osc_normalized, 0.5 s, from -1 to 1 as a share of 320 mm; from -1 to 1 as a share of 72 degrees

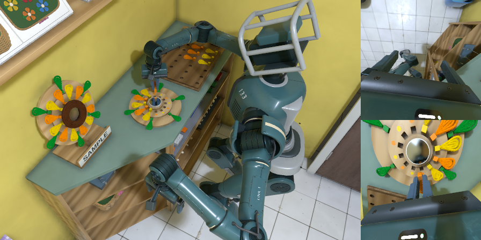R 503 -98 875, 0 1 -100, 93 37 1, 10. L 309 445 935, 0 -1 -100, 91 -40 0, 110. Base. Camera 192 827 1840, 12 -61 -78, -97 -23 3

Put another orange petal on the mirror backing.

[0.007, 0.016, -0.008, -0.002, 0.003, -0.018, 1.00, 0.000, 0.000, 0.000, 0.000, 0.000, 0.000, -1.00, 0.000, 0.000, 0.000]
